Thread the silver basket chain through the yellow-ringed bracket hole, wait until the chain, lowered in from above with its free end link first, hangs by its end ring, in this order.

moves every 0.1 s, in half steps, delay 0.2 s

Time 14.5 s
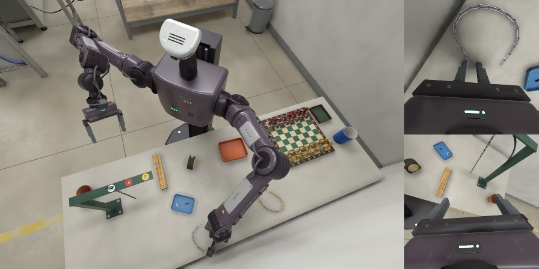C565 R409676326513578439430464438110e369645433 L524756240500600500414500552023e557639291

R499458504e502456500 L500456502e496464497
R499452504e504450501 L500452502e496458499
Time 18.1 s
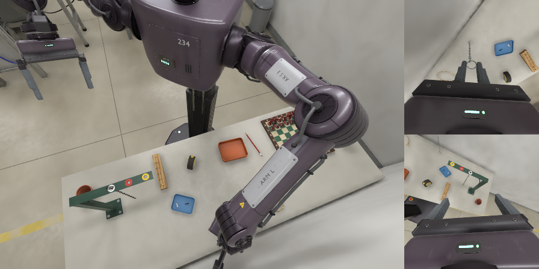C565 R409607326513578439430464438110e369577433 L524687240500600500414500552023e557570291

R502498502
hold
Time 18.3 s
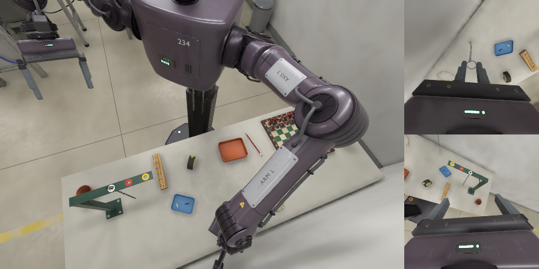C565 R409607326513578439430464438110e369576433 L524687240500600500414500552023e557570291

hold
R501498504
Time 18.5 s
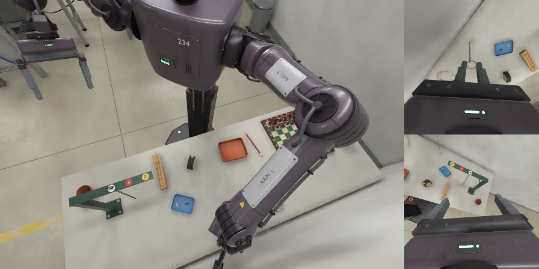C565 R409607326513578439430464438110e369576433 L524687240500600500414500552023e557570291

L502498502
hold
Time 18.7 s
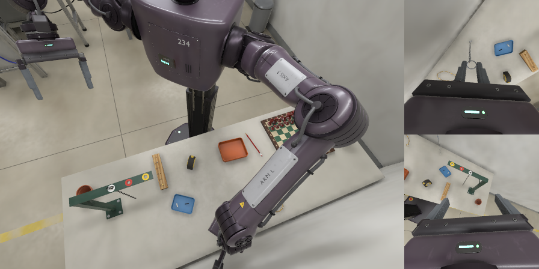C565 R409607326513578439430464438110e369576433 L524687240500600500414500552023e557570291

L502492502
L502478502
